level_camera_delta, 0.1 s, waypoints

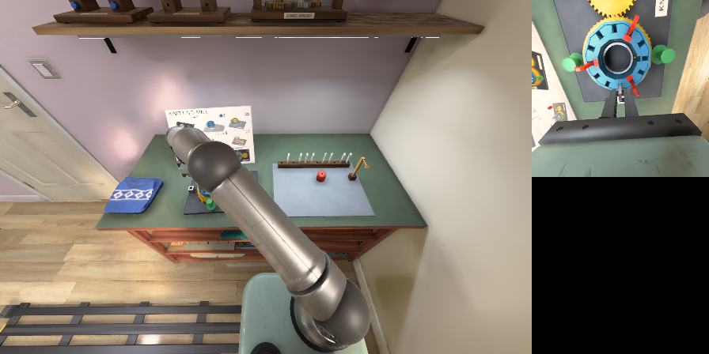R -305 608 503, 0 100 0, 7 0 -100, 12. Base. Head 0 50. Camera 724, 0 77 64, 100 0 0

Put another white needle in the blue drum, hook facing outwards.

R500480500500500500501 B500499500 E499500
